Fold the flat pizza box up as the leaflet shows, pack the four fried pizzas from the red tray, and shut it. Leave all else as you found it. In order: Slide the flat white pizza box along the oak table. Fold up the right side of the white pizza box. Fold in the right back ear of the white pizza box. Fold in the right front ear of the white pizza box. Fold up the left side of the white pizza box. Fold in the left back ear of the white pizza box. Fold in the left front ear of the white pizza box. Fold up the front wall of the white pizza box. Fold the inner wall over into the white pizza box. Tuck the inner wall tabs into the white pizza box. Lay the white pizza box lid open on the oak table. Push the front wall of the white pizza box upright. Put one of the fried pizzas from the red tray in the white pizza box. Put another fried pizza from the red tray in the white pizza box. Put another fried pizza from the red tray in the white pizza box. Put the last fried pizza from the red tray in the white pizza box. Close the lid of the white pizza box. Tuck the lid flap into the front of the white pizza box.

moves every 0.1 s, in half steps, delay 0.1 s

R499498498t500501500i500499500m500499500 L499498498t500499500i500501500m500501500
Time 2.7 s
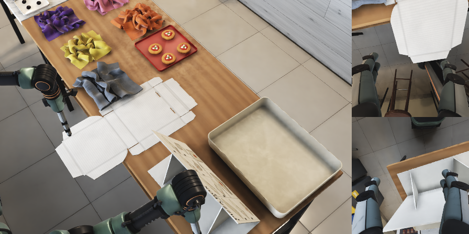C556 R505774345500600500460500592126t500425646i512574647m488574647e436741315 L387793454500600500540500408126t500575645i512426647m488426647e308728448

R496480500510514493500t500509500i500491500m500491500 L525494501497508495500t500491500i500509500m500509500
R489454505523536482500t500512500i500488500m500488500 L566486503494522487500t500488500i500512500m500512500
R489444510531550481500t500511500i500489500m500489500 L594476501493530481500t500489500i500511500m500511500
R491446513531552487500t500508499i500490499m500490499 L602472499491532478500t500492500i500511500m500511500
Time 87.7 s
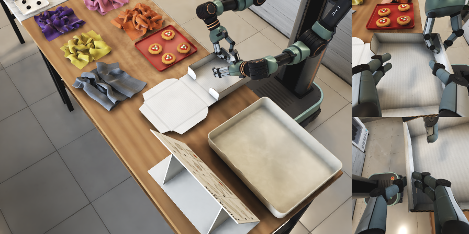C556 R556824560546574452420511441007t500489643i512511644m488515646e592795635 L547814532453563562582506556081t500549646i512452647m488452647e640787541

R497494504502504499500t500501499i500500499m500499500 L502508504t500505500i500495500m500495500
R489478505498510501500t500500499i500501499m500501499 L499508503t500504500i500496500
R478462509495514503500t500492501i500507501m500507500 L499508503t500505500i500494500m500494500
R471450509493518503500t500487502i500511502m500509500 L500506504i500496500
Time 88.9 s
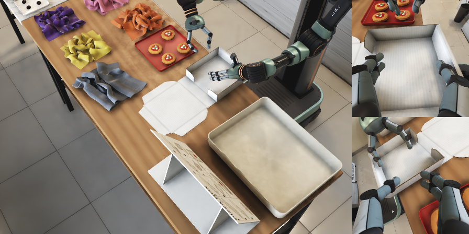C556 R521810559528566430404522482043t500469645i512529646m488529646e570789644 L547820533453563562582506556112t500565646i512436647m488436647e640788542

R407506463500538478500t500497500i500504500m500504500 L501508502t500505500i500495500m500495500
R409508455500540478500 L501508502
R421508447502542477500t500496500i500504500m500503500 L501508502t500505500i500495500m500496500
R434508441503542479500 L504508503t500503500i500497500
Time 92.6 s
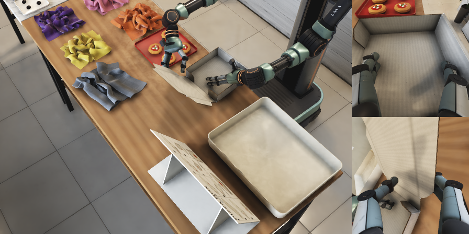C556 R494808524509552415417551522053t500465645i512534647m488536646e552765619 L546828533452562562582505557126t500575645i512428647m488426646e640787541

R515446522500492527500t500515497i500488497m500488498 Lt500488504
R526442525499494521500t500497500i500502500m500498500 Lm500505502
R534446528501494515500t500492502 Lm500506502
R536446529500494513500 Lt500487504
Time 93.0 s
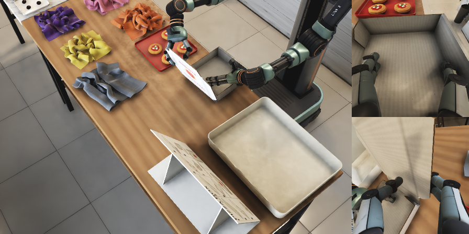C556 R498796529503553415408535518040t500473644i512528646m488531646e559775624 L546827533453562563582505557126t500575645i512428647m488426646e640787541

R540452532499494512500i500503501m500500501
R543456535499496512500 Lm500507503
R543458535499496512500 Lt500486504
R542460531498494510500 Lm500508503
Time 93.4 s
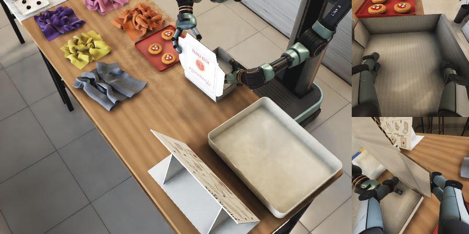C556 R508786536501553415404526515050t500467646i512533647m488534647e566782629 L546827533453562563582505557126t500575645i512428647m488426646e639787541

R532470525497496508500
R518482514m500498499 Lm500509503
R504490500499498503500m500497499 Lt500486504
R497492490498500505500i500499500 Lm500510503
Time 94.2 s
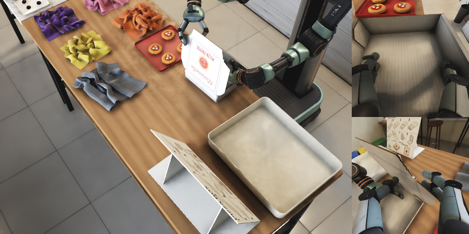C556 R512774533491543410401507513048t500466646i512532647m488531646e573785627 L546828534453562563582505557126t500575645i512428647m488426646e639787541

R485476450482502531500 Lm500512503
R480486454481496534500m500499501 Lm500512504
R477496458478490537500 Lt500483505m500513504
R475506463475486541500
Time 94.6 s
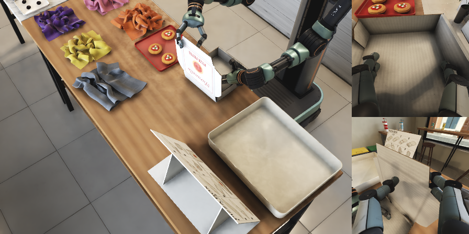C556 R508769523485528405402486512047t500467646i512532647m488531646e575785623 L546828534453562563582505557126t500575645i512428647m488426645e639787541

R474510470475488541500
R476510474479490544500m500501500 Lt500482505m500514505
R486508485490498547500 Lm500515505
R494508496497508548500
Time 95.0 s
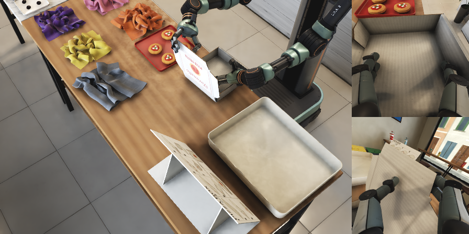C556 R503771517487508401410458508047t500467646i512532647m488531647e572783622 L546828534453562563582505557126t500575645i512428647m488426646e639787541

R499510503500514551500 Lm500515505
R498510501500514551500i500498500 Lt500481505m500516505
R492514497498508552500i500495500
R488516490495502554500t500504499i500496499m500497499 Lm500517505
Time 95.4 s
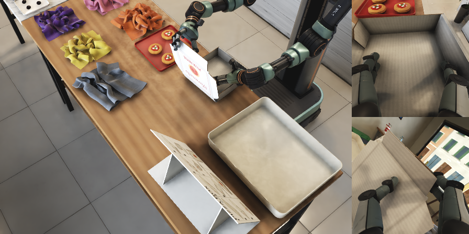C556 R503772517478500403432428516052t500465646i512537647m488531647e577785623 L546828534453562563582505557126t500574645i512428647m488426646e639787541

R489524486495500554500t500510498i500491499m500493499
R489534487496502551500t500515497i500487498m500488498 Lt500480506m500518505
R494536487500504542500t500512497
R499534485506506530500t500503499i500495499m500492498
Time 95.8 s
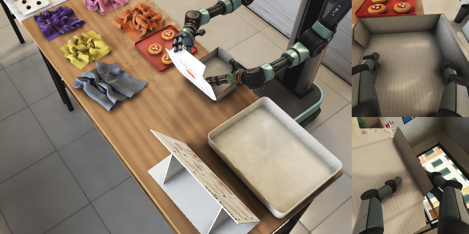C556 R500776515479488403466408519035t500478643i512530646m488530647e574783622 L546827534453562563582505557126t500574645i512428647m488426646e639787541

R503530488507506519500t500496501i500499500m500495499 Lm500519505
R503526492507504510500t500492502i500501500m500496499
Rt500491503i500501500m500495499 Lm500520505
Rt500492502i500501500m500495499
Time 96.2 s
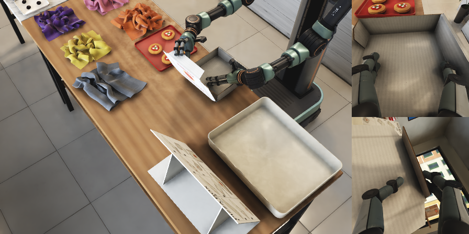C556 R501779513477489403475405516039t500477643i512532647m488534647e574783621 L546827533453562563582505557126t500574645i512428647m488426646e639787541

R502510499t500493502i500501500m500495499
R502510499t500494501
Ri500501500m500495499 Lt500482504
R500506500
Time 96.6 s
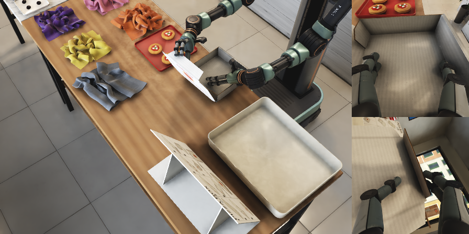C556 R501780513477490403475404516046t500472645i512534647m488535647e574783621 L546827533453562563582505557126t500572646i512428647m488428646e639787541

R496494495t500496501m500495499 Lt500483504
R492480493t500494501i500501500m500498499
R499468503t500493501i500502500m500501500 Lt500484504
R510464520i500501500m500502500 Lm500518505
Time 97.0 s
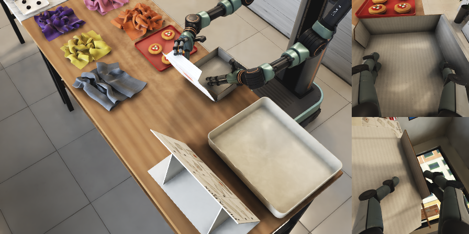C556 R500776513477490403475404516052t500466646i512536647m488534647e574783620 L546827533452562563582505557126t500572646i512428647m488428646e639787541

R529474537504494494500t500494500i500504500m500506500 Lt500484504
R547488546508486489500t500497500i500502500 Lt500485504
R562518545515474481500t500496500i500504500m500506500 L505526502
R571544537520466473500t500497500i500503500m500505499 L505520502
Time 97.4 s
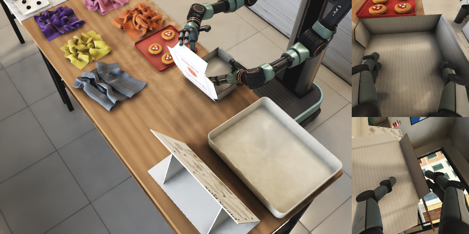C556 R510774522487498401466406506063t500461646i512539647m488543647e579789627 L546827533452562562582505557126t500572646i512428647m488428647e639787541

R571558537525468470500t500497500i500503500m500502499 L503506501t500486504
R570562539530470470500t500497500i500504500m500498500 L503490501t500490502i500503500m500512502
R571566546535472467500i500503500m500492500 L504472498498496501500t500493501i500507502m500506501
R566558553536476469500t500497500i500503500 L505454497498494501500t500487501i500517504m500508501
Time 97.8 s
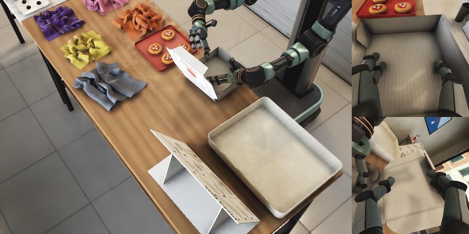C556 R526788530511520403447419477071t500457646i512543647m488547646e582792634 L546825533452563561581505558109t500561649i512431647m488441650e640788542

R564554562537480471500m500497501 L509444496498492501500t500473501i500526504m500517502
R561552566539482470500t500497500i500502500m500500501 L509446496499492503500t500508497i500497498m500493497
R555552567541486471500 L509456496499494503500t500514497i500491497m500489497
R549552569543490475500t500498500i500502500m500502500 L512468497499496503500t500506498i500496498m500496498
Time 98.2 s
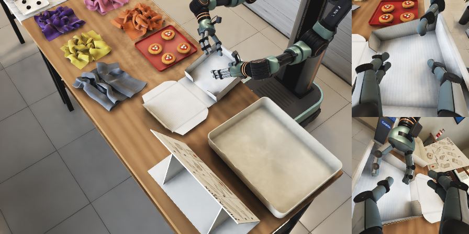C556 R539800545530543415436443449074t500454646i512544647m488545647e584794640 L548814532448563557578507563101t500558648i512439649m488441649e643789543

R547550573545492474500 L519480502497498504500t500505497i500499498m500497498
R541542571542494477500 L526490507496500506500t500500498m500500499
R527524547527496487500 L527496509495502507500i500501498m500500498
R511508517 L526498507496502506500t500492500i500501500m500501500
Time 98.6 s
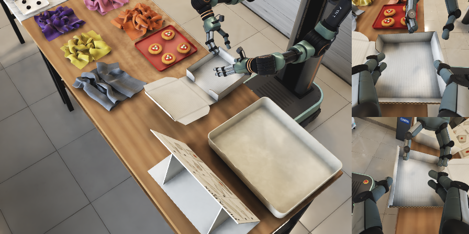C556 R547809558540559430431469435076t500453646i512546647m488546647e585795645 L552811532445563555577511563103t500560646i512439647m488440647e646791545

L523498507496500506500t500498500i500501500m500500499
L524498508495500507500t500497500i500504500m500503500
R502498499 L527498509495500507500t500488501i500513501m500511501
R503498501500500500500 L527496509496502506500t500499500i500504500m500504500
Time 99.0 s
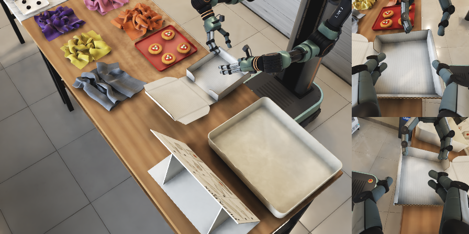C556 R547810559541560431431471434076t500453646i512546647m488546647e585795645 L557811534442562553576517562096t500556646i512443647m488442647e652794548

L526496507496502506500t500501499i500504499m500504499
L526498507496500506500t500503499i500503499m500503499
L526498507496500506500m500504500
L524496508495502507500t500497500i500504500m500505500
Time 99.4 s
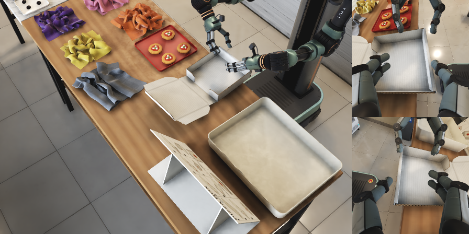C556 R548810559541560431431471434076t500453646i512546647m488546647e585795645 L562810535440561552576523561087t500553646i512450646m488449646e658796550

L524496508495502507500t500495500
L521498507496500506500i500503500m500503500
L515498504t500497500
L508498503499500503500t500495500i500506500m500506500
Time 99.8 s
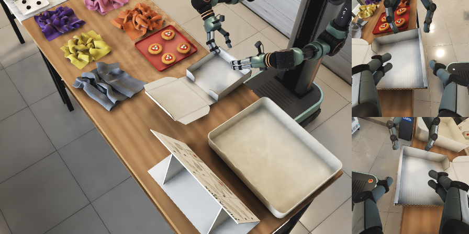C556 R548810559541560431431471434076t500453646i512546647m488546647e585795645 L567810536437560550575528560078t500549646i512453646m488453647e665797552

Lt500500499i500501500m500501500
Lt500496500i500504500m500504500
Lt500501500i500498500m500498500
hold
R503500501 L503502501
R504522503 L504522503
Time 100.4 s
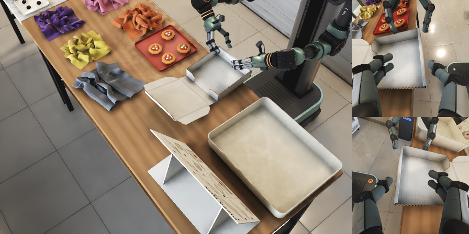C556 R548810559541560431431471434076t500453646i512546647m488546647e585795645 L567810536437559550575529560075t500547645i512455646m488455647e666798553

R504544505498500501500 L504542505
R497542499 L498540501498500501500
R488526490 L488526490
R477510480 L477510480
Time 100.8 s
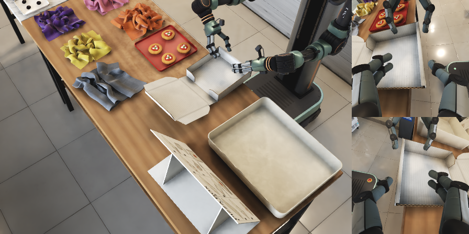C556 R548817559541559431431470434076t500453646i512546647m488546647e587796646 L567817537437559550575529560076t500547645i512454646m488454647e667798554

R470502475501504502500 L469502473500502500500
R465498473 L466500472500504500500
R465498473500504500500 L465498473500504500500
R465498473500506500500 L465498473498504501500
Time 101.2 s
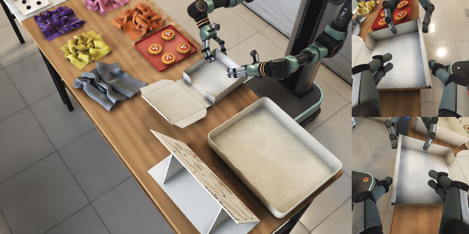C556 R541818554540560430430470435076t500453646i512546647m488546647e582793641 L561818531437559551575529559076t500547645i512454646m488454647e661796548

R467498474500506500500 L467498474498504501500
R467496474498506501500 L466498472500504500500
R467496474 L465498473500504500500
R468498475501504502500 L465496473500504500500
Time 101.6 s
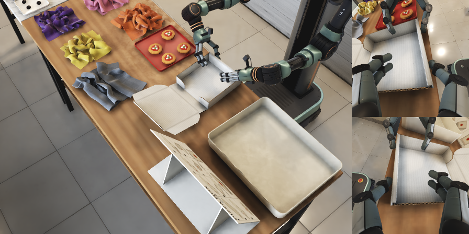C556 R532818547537559428427470438076t500453646i512546647m488546647e574789635 L552819524439559553578529556076t500547645i512454646m488454647e650791540

R473498480 L467496474500504500500
R490486494500504500500 L478494482
R508472507 L492488493
R510442515500500500500 L508464503
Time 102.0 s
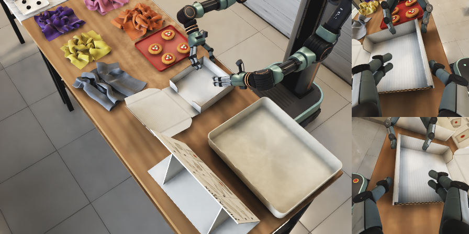C556 R527818543536559428426470439076t500453646i512546647m488546647e571787632 L546818520441559555579529554076t500548645i512454646m488454647e644788535

R502416519 L519440506499500498500t500499500i500501500
R493404521501500497500 L534428492t500495500i500504500m500503500
R488414521501500497500 L550428474t500497500i500502500m500502500
R491444513 L554432465t500493500i500505500m500506500
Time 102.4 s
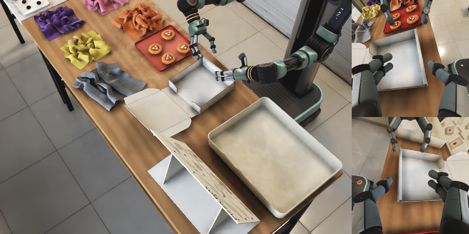C556 R528802547536559428426471440076t500453646i512546647m488546647e570787634 L549807519441560554579529554074t500546645i512455646m488455647e646788534

R500480504 L548442470t500499500i500501500m500501500
L534458479t500501500
R501498502 L521474488t500502500i500499500
L511486495
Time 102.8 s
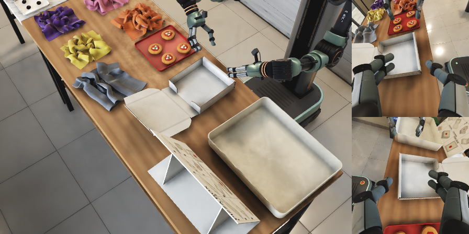C556 R527795548536560428426471439076t500453646i512546647m488546647e567785635 L559795513441560554579529554068t500543646i512458646m488458647e653787526

hold
hold
hold
B499501508
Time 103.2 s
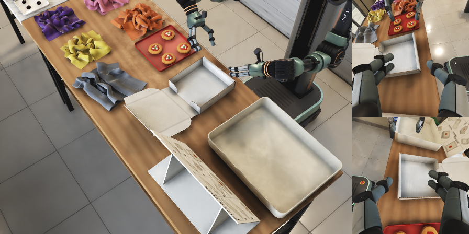C556 R526795549536559428426471439076t500453646i512546647m488546647e567785635 L560794512441560555579529554069t500544646i512458646m488457647e654787525

B498501523
B496502540
B495503554
B494504561
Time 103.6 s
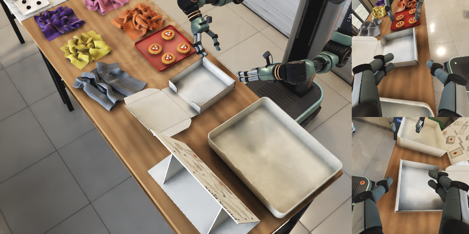C556 R534795538542559431431471433076t500453646i512546647m488546647e567785629 L571794504437560549574529560069t500544646i512458646m488457647e661787525

B494504566
B494504563
B495504555
B496503546
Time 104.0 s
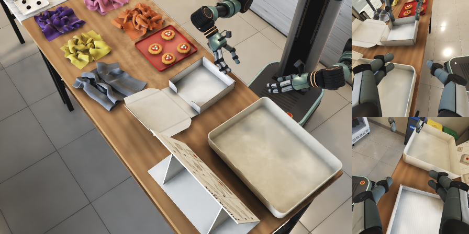C556 R556795516554559441446471421076t500453646i512546647m488546647e570785612 L598794490428560536561529574069t500544646i512458646m488457647e682787528

B498502530
B499501512
hold
hold
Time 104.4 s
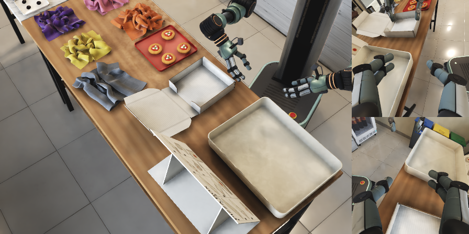C556 R565795509559560445452471417076t500453646i512546647m488546647e573785604 L609794486426560531556529578069t500544646i512458646m488457647e693787531

hold
hold
hold
R468506525511512504500
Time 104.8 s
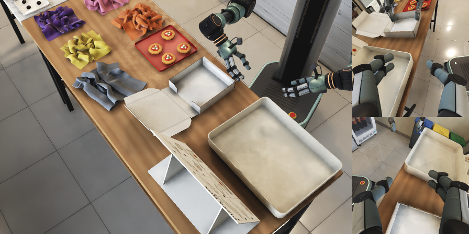C556 R564795509559559445452471417076t500453646i512546647m488546647e572785604 L609794486426560531556529578069t500544646i512458646m488457647e692787531

R431514547523524507500
R419518557529530508500
R421520556529530508500
R423518553529530508500
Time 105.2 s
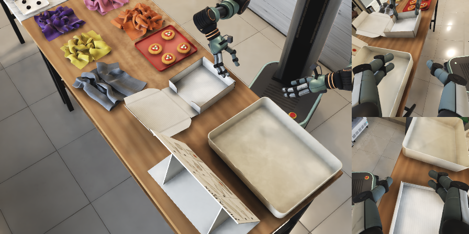C556 R550799518546571447439482423076t500453646i512546647m488546647e567785610 L609794486426560531556529578069t500544646i512458646m488457647e693787531

R423518553529530508500t500499500i500501500
R422518554527530509500
R423518553527528509500
R423518553529528508500
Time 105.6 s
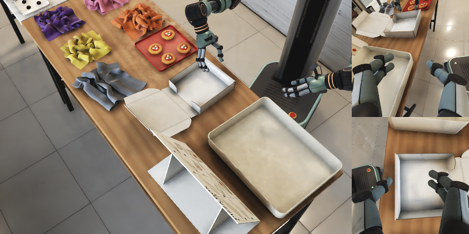C556 R533803530530584454423493436077t500452646i512546647m488546647e559783617 L609794486426560531556529578069t500544646i512458646m488457647e693787531

R421518552529530508500
R421518552529530508500
R422518551527530509500
R431518547524526508500
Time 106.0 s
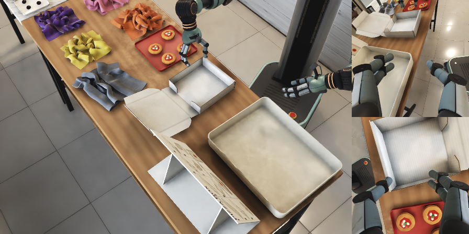C556 R512809543514594470410500457077t500452646i512546647m488546647e551778620 L609794486426560531556529578069t500544646i512458646m488457647e693787531

R440516542523522507500
R443514539521522507500
R446516535519522506500
R446516535519520506500
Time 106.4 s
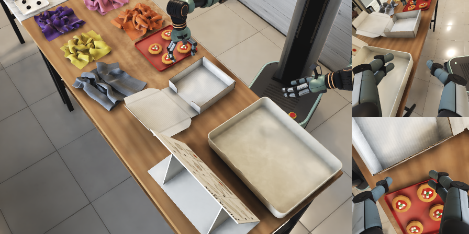C556 R500812551507598483404502471077t500452646i512546647m488546647e548775619 L609794486426560531556529578069t500544646i512458646m488457647e693787531

R449516536519518506500
R451512533519518506500
R459510529516516506500
R476506518511510504500
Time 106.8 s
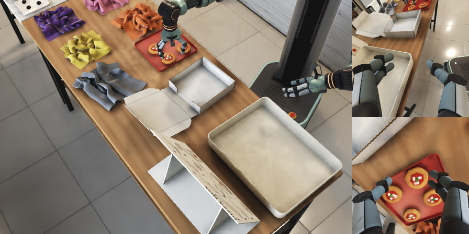C556 R489816558502600496401501485077t500452646i512546647m488546647e545771616 L609794486426560531556529578069t500544646i512458646m488457647e693787531

R486504511506506504500
R494500505
R497498504501502502500
hold
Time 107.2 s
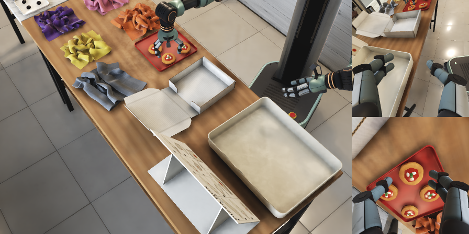C556 R485817561500600500401500489077t500452646i512546647m488546647e544769614 L609794486426560531556529578069t500544646i512458646m488457647e693787531

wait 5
R503496501
hold
hold
R503498501
R503502501
R503522505
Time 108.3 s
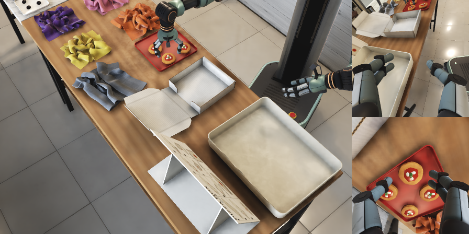C556 R485817560500600500401500490077t500452646i512546647m488546647e544769614 L609794486426560531556529578069t500544646i512458646m488457647e693787531

R503542510
R502544508
R502534504
R503518501
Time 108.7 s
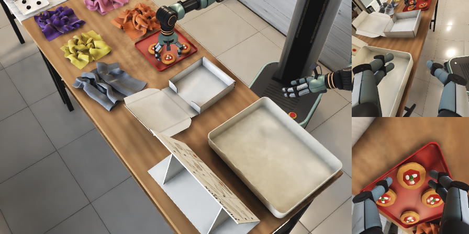C556 R485826562500600500401500490077t500452646i512546647m488546647e545771614 L609794486426560531556529578069t500544646i512458646m488457647e693787531

R503502501
Rm500501500
Rt500503500i500498500m500498500
Rt500504500i500497500m500497500
Rt500506500i500495500m500495500
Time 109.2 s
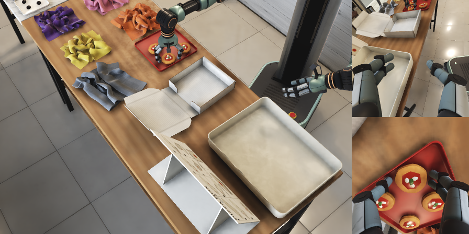C556 R485827562500600500401500489077t500452646i512547647m488546647e545771614 L609794486426560531556529578069t500544646i512458646m488457647e693787531

Rt500505500
Ri500496500m500496500
Rt500505500i500495500m500495500
Rt500502500i500496500m500497500
Rt500502500i500498500m500498500
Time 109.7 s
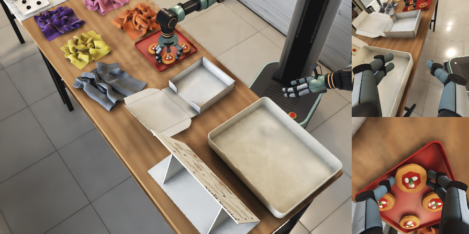C556 R485827562500600500401500490065t500459646i512541647m488541647e545771614 L609794486426560531556529578069t500544646i512458646m488457647e693787531

Rt500505499i500496500m500496500
hold
Rt500506499i500495499m500495499
Rm500494500
Rt500506500i500494500
Ri500495500m500495500
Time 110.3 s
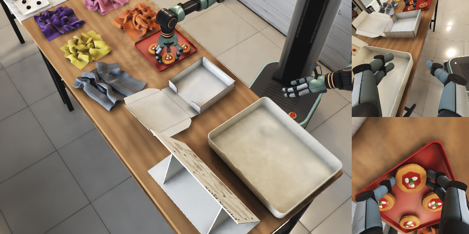C556 R485827562500600500401500490062t500461645i512540646m488540646e545771614 L609794486426560531556529578069t500544646i512458646m488457647e693787531

hold
hold
R503496501
R503482501
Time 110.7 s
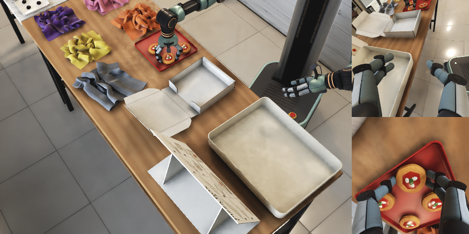C556 R485827562500600500401500490061t500462646i512540647m488539647e545771614 L609794486426560531556529578069t500544646i512458646m488457647e693787531

R504464498
R511442486t500506499i500495499m500494499
R523428469497502499500
R537438449497506499500
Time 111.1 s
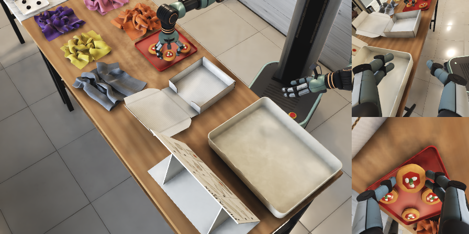C556 R487818559500600500401500490059t500462646i512539646m488538646e545770614 L609794486426560531556529578069t500544646i512458646m488457647e693787531

R550452429496508500500
R556470419496508500500
R556482415496506500500
R558492414496506500500
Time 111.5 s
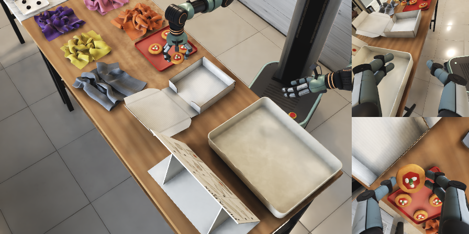C556 R498810543500600496400500495058t500463645i512538646m488538646e549769604 L609794486426560531556529578069t500544646i512458646m488457647e693787531

R560496413496508500500
R562496412496508500500
R562498412496508500500
R558506414494508501500
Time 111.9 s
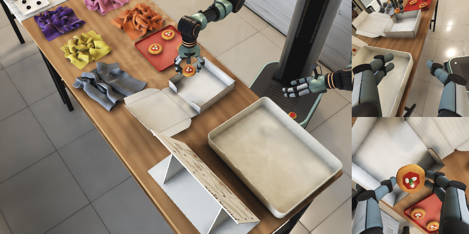C556 R510809523500600494400500501058t500463645i512538646m488537646e557766591 L609794486426560531556529578069t500544646i512458646m488457647e693787531

R556514419494508501500
R545520436496506500500
R532524456t500506499i500496500
R518518478498502501500
